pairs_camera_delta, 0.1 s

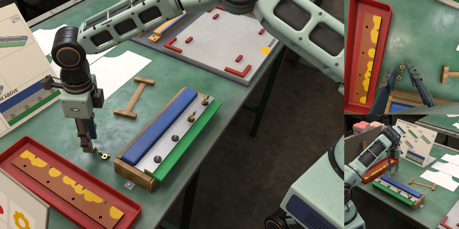R -217 65 840, -4 71 70, 3 -70 72, 36. Base. Camera 1520, 5 -71 -70

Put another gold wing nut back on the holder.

position x=+0 y=+1 z=+1 rotation rx=-0.2 ry=-0.3 rz=+0.3 | base forward=+0 left=+0 turn_left=+0.0
